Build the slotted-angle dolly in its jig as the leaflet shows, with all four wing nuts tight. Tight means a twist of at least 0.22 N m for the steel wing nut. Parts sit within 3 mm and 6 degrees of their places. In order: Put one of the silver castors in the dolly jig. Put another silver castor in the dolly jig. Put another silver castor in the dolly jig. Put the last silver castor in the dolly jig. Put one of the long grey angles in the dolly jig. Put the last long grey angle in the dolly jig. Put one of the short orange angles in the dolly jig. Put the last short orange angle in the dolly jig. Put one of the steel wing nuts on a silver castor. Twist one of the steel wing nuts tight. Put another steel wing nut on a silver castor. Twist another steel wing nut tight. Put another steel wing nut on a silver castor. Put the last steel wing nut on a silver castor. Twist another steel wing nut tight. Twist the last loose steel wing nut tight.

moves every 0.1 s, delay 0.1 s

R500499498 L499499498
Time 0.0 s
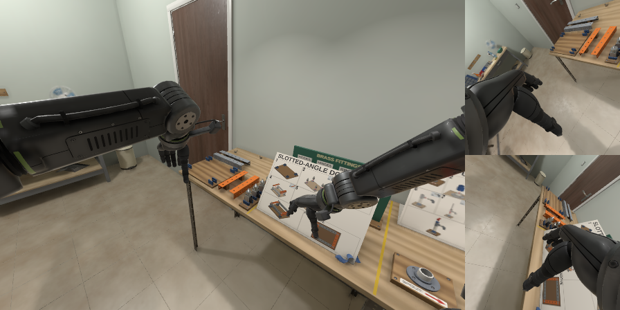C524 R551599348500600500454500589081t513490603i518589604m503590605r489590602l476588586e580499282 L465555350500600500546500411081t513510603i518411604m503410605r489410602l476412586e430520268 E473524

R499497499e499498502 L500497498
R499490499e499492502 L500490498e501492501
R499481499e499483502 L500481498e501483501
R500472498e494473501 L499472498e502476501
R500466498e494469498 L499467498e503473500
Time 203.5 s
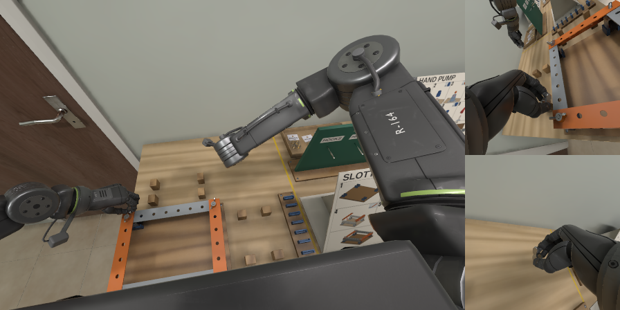C554 R501626342488598515549493587008t513528604i520549606m505549605r492535547l482535543e555540320 L423625292500600500416500445008t513470603i519451605m505448604r492464547l481465543e369552221 E491554

R482497435499482499500e466485497
R482497436499482500500e458483494
R483497437499482500500e450480490
R485497442499483500500e447481486
R487497450499486500500e452486485
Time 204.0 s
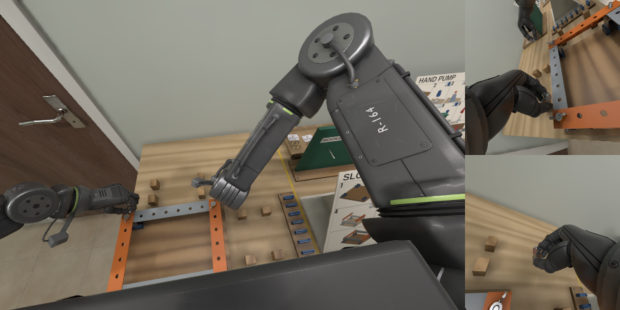C554 R493625315484598511525493597008t513528604i520549606m505549605r492535547l482535543e540533318 L423624292500600500416500445008t513470604i519451605m505448604r492464547l481465543e370552221 E491554

R490498463499489500500e465490488
R493498475499493500500e478494492
R496499486499495499500t501507498i499495498m500496498r499501500
R499499493
hold
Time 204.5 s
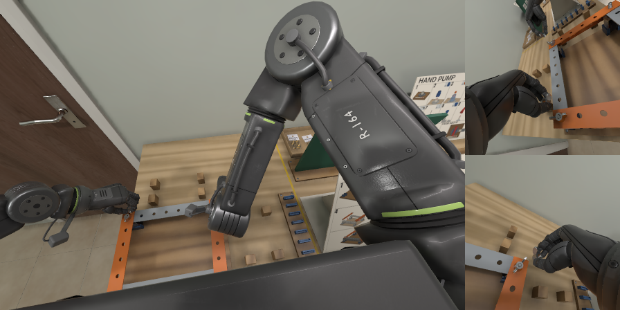C554 R489624303484598508511494599009t513528604i520549606m505549605r492536547l482535543e526528314 L423624292500600500416500445008t513470604i519451605m505448604r492464547l481465543e370552222 E491554

hold
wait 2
B499500500
Lt500491497i500504499m500506498 B492501500
B480502500
B466504500
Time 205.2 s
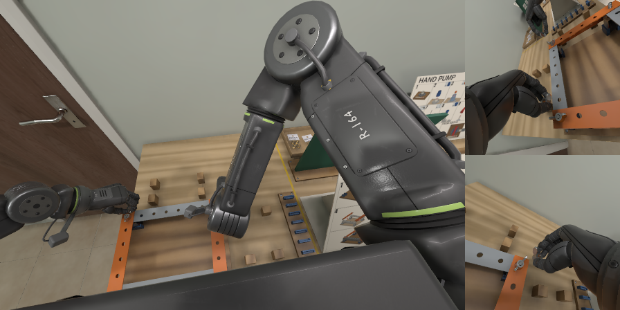C555 R489624302484598508511494599009t513528604i520549605m505549605r491536547l482535543e525528313 L423625291500600500416500445008t513470604i519451605m505448605r492464547l481465543e370552220 E491554

B453505500
B444506500
B439506500
B438507500
B441506500
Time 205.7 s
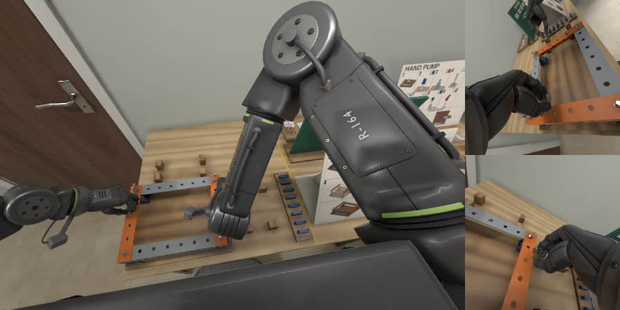C554 R489624302484598508511494599009t513528604i520549605m505549605r491536547l482535543e525528314 L423624291500600500416500445007t513470604i520451605m505448605r492464547l481465543e370552221 E491554

B449505500
B460504501
B473503500
B487502500
hold
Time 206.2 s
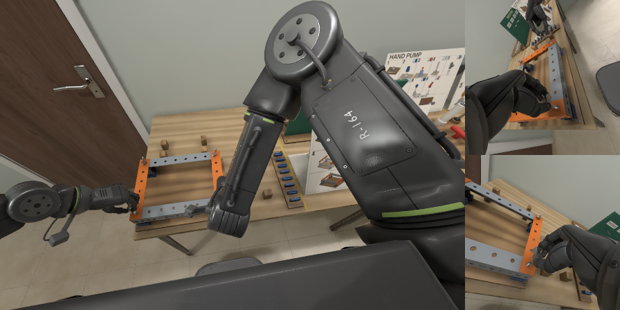C554 R489624303484598508511493599009t513528604i520549605m505549605r491536547l482535543e525528316 L423624293500600501416500445007t513470604i520451605m505448605r492464547l481465543e369552224 E491554

hold
hold
hold
hold
hold
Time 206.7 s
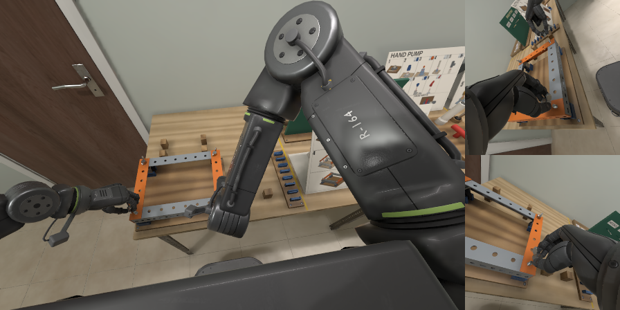C555 R489624302484598508511494599009t513528604i520549605m505549605r491536547l482535543e525528313 L423625292500600500416500445007t513470604i520451605m505448605r492464547l481465543e370552221 E491554

hold
hold
hold
hold
hold
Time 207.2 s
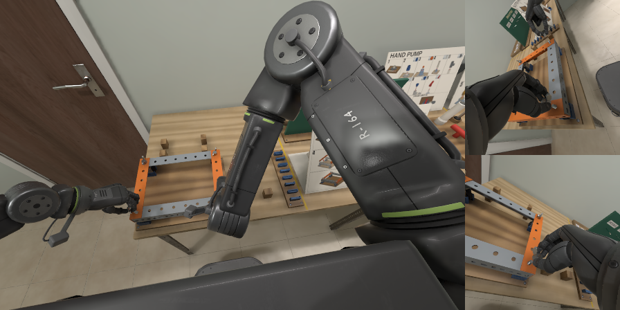C554 R489624302484598508511494599009t513528604i520549605m505549605r491536547l482535543e525528314 L423625292500600500416500445007t513470604i520451605m505448605r492464547l481465543e370552221 E491554

L500502502
L500505505500499500500
L500510505
L501512503
L501510500
